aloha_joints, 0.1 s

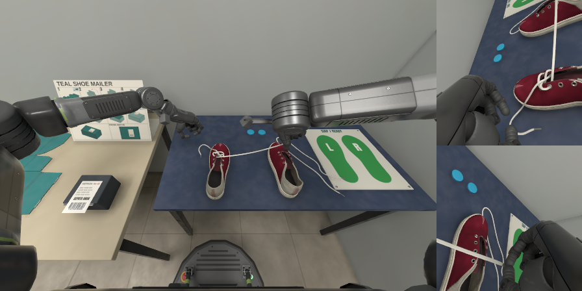R joints 123 40 -119 125 70 -95 95, 422 -233 232, -12 -33 -94, 94 -35 0, 0, tips 18 39 107, 19 52 109, 7 44 68, -10 41 60, -22 40 54. L joints 100 39 -107 86 116 -44 -25, 533 111 159, -8 -4 -100, -46 89 0, 6, tips 17 -32 107, 18 -62 108, 6 -43 74, -10 -40 66, -21 -39 60. Torso joints 274. Base. Head 0 46. Camera 101 0 601, 65 0 -76, 0 -100 0
[1.739, 0.686, -1.868, 1.509, 2.021, -0.774, -0.438, 0.06, 0.017, -0.032, 0.107, 0.018, -0.062, 0.108, 0.006, -0.043, 0.074, -0.010, -0.040, 0.066, -0.021, -0.039, 0.060, 2.148, 0.701, -2.069, 2.187, 1.220, -1.661, 1.652, 0.00, 0.018, 0.039, 0.107, 0.019, 0.052, 0.109, 0.007, 0.044, 0.068, -0.010, 0.041, 0.060, -0.022, 0.040, 0.054, 0.274, 0.000, 0.000, 0.000, -0.001, 0.800]

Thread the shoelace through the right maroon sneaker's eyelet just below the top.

[1.739, 0.686, -1.868, 1.509, 2.021, -0.774, -0.438, 0.06, 0.017, -0.032, 0.107, 0.018, -0.062, 0.108, 0.006, -0.043, 0.074, -0.010, -0.040, 0.065, -0.021, -0.039, 0.060, 2.150, 0.705, -2.068, 2.189, 1.223, -1.664, 1.653, 0.00, 0.018, 0.043, 0.106, 0.020, 0.048, 0.107, 0.007, 0.044, 0.068, -0.010, 0.041, 0.061, -0.021, 0.041, 0.055, 0.274, 0.000, 0.000, 0.000, -0.001, 0.800]
